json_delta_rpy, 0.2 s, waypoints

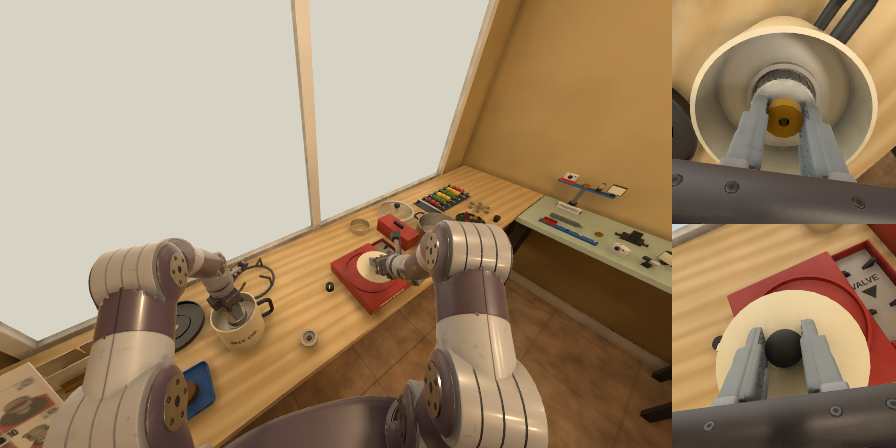R 510 -280 214, 76 9 -64, 11 -99 0, 31. L 471 216 134, -1 0 -100, -74 -68 0, 30. Base. Camera 25 -20 812, 76 -17 -63, -22 -98 0

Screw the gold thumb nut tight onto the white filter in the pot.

{"right": {"position": {"x": 0.1, "y": 0.1, "z": 0.3}, "grip": 0.00}, "left": {"position": {"x": 0.1, "y": 0.2, "z": -1.7}, "rotation": {"roll": -0.5, "pitch": 0.0, "yaw": -29.5}, "grip": 0.01}, "base": {"forward": -0.1, "left": -0.1, "turn_left": 0.0}}
